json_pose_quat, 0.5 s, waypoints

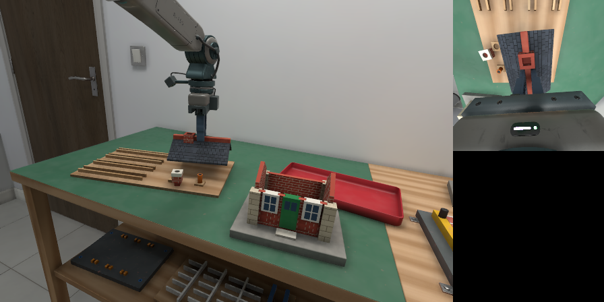R 656 314 112, 1 0 -100, 61 79 0, 11. Camera 361 -291 305, 50 80 -33, 85 -52 5
{"arm": {"position": [0.656, 0.314, 0.112], "rotation": [0.004, 0.322, 0.947, 0.001], "gripper": 0.011}}

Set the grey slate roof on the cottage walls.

{"arm": {"position": [0.666, 0.246, 0.161], "rotation": [0.002, 0.047, 0.999, 0.001], "gripper": 0.009}}
